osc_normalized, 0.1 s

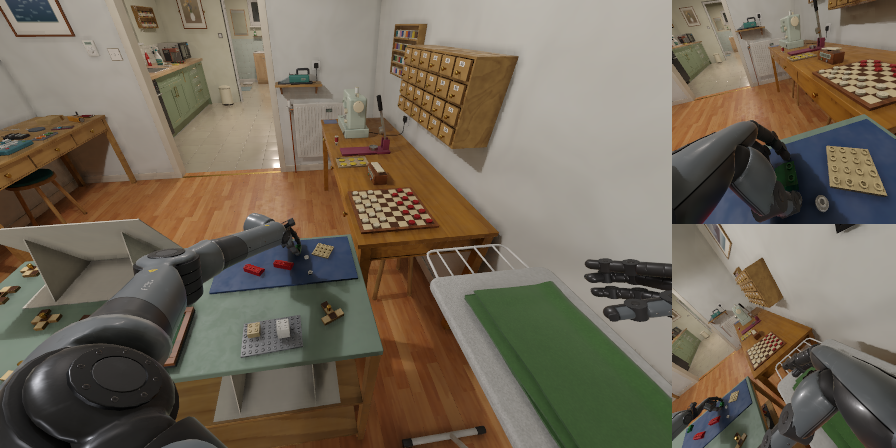R 506 -163 397, -2 88 -47, 96 -11 -25, 96, tips 17 -13 122, 29 106 124, 6 107 125, -18 107 121. L 681 526 28, 21 -39 -89, -76 -64 10, 27, tips 17 -17 123, 26 -76 125, 6 -44 75, -13 -40 66. Camera 126 43 681, 69 39 -60, 49 -87 0

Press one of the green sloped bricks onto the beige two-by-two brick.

[0.000, 0.000, 0.000, 0.000, 0.000, 0.000, -1.00, 0.000, 0.000, 0.000, 0.000, 0.000, 0.000, 0.000, 0.000, 0.000, 0.000, 0.000, 0.000, 0.000, 0.000, 0.000, 0.000, 0.000, 0.000, 0.56, 0.000, -0.006, 0.000, -0.001, 0.016, 0.000, 0.000, 0.000, 0.000, 0.000, 0.000, 0.000]
